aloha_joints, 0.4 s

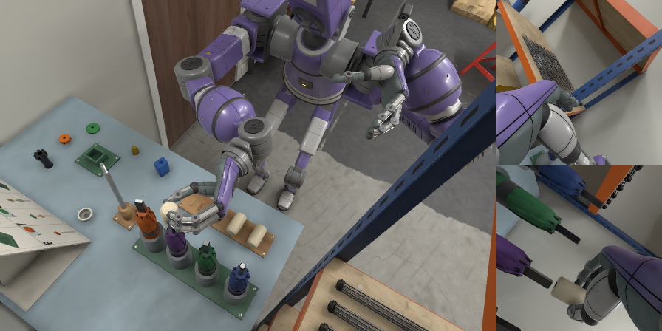R joints 125 9 -76 76 1 -73 -14, 762 -21 280, 74 -67 -4, 67 74 -1, 27, tips 15 27 124, 21 68 125, 4 70 125, -12 64 122. L joints 130 55 -34 144 52 -109 153, 462 179 422, 82 -56 -9, -55 -83 9, 96, tips 15 12 123, 21 -106 124, 4 -106 125, -13 -107 122. Torso joints 258. Camera 934 168 801, -53 -19 -83, -48 87 10
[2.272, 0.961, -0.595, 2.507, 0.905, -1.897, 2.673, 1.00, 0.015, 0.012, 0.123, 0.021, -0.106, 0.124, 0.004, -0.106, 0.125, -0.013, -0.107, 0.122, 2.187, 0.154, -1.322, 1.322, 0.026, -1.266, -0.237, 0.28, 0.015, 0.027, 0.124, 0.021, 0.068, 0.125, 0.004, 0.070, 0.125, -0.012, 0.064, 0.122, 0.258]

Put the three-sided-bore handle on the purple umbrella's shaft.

[2.273, 0.960, -0.596, 2.507, 0.905, -1.898, 2.673, 1.00, 0.015, 0.012, 0.123, 0.021, -0.106, 0.124, 0.004, -0.106, 0.125, -0.013, -0.107, 0.122, 2.175, 0.143, -1.317, 1.311, -0.009, -1.295, -0.194, 0.13, 0.016, 0.042, 0.120, 0.020, 0.059, 0.123, 0.004, 0.064, 0.123, -0.012, 0.064, 0.122, 0.258]
